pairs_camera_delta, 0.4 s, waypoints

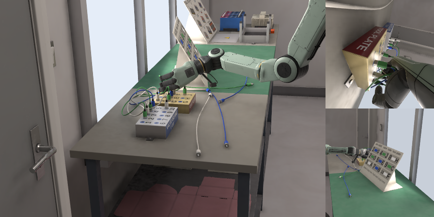R -6 -86 1963, -82 29 50, -41 30 -86, 12, tips 22 35 129, 23 78 130, 7 53 92, -13 48 80. Base. Camera 673, -4 -94 -35

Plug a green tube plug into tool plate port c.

position x=+9 y=-14 z=-10 rotation rx=+0.3 ry=-0.1 rz=+0.4 grip=-3 thumb thumb_x=+0 thumb_y=+1 thumb_z=+0 index index_x=-1 index_y=-2 index_z=+0 middle middle_x=+1 middle_y=-1 middle_z=-1 ring ring_x=+0 ring_y=+0 ring_z=+0 | base forward=+0 left=+0 turn_left=+0.0
